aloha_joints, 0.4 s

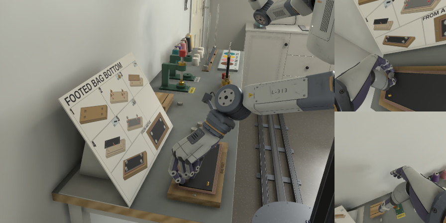R joints 39 64 4 116 -113 84 -91, 543 -362 459, 49 66 -57, 75 -65 -11, 96, tips 15 -12 123, 21 106 124, 4 106 125, -13 107 122, -28 104 102. L joints 60 68 -86 98 37 -52 74, 557 420 42, -1 1 -100, -93 -38 0, 14, tips 17 -33 124, 23 -61 125, 6 -62 125, -10 -40 59, -21 -40 53. Torso joints 782. Base. Camera 576 1036 515, 5 -90 -43, -100 -6 2
[1.051, 1.190, -1.504, 1.706, 0.637, -0.904, 1.295, 0.14, 0.017, -0.033, 0.124, 0.023, -0.061, 0.125, 0.006, -0.062, 0.125, -0.010, -0.040, 0.059, -0.021, -0.040, 0.053, 0.680, 1.110, 0.065, 2.032, -1.971, 1.464, -1.588, 1.00, 0.015, -0.012, 0.123, 0.021, 0.106, 0.124, 0.004, 0.106, 0.125, -0.013, 0.107, 0.122, -0.028, 0.104, 0.102, 0.782, 0.000, 0.000, 0.000]

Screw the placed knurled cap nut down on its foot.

[1.189, 1.254, -1.679, 1.594, 1.147, -0.488, 0.432, 0.00, 0.014, -0.042, 0.121, 0.022, -0.055, 0.122, 0.006, -0.056, 0.123, -0.011, -0.042, 0.057, -0.021, -0.041, 0.051, 0.684, 1.111, 0.063, 2.033, -1.971, 1.466, -1.585, 1.00, 0.015, -0.012, 0.123, 0.021, 0.106, 0.124, 0.004, 0.106, 0.125, -0.013, 0.107, 0.122, -0.028, 0.104, 0.102, 0.781, 0.000, 0.000, 0.000]
